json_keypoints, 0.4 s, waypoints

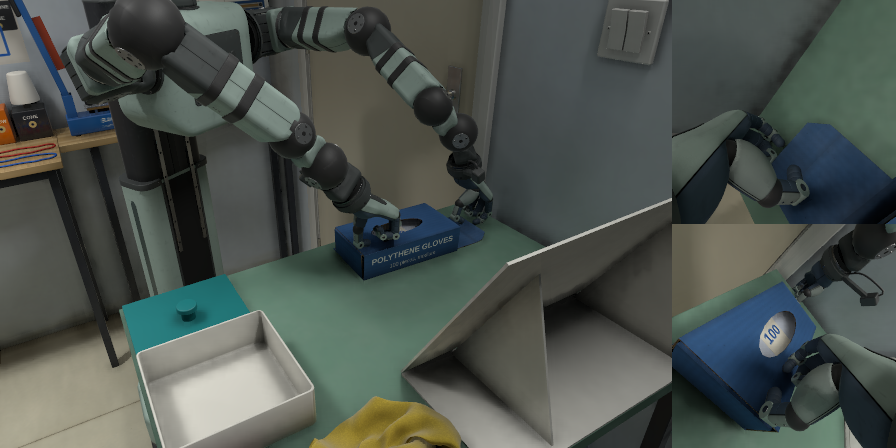R 526 -63 51, 0 1 -100, 52 86 1, 13, tips 14 21 91, 14 57 91, 6 36 62, -8 34 56. L 612 156 8, -18 -28 -94, -48 -81 34, 16, tips 14 -20 91, 14 -59 91, 5 -36 63, -8 -34 56. Base. Camera 895 -732 516, -49 72 -48, 84 55 -4
{"right": {"points": [525.5, -64.7, 171.4, 517.2, -77.6, 51.2, 534.4, -49.2, 51.5], "thumb": [14.3, 21.1, 90.6], "index": [14.2, 57.4, 91.3], "middle": [5.6, 36.3, 62.2], "ring": [-8.2, 33.9, 55.7]}, "left": {"points": [633.0, 190.1, 121.4, 603.2, 141.6, 14.3, 620.1, 170.4, 2.4], "thumb": [13.8, -19.5, 90.7], "index": [14.3, -59.0, 91.1], "middle": [5.2, -36.2, 62.7], "ring": [-8.4, -33.5, 55.7]}, "base": [0.0, 0.0, 0.000]}

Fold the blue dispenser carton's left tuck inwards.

{"right": {"points": [524.4, -63.8, 166.4, 515.1, -80.0, 46.4, 534.5, -47.9, 46.4], "thumb": [14.1, 20.6, 90.9], "index": [12.4, 63.9, 94.3], "middle": [5.6, 36.3, 62.3], "ring": [-8.2, 33.9, 55.8]}, "left": {"points": [628.9, 186.6, 119.0, 599.5, 137.4, 12.6, 612.8, 160.2, 2.2], "thumb": [14.8, -24.5, 90.6], "index": [15.2, -54.0, 91.4], "middle": [5.2, -36.3, 62.9], "ring": [-8.0, -33.0, 56.3]}, "base": [0.0, 0.1, 0.000]}
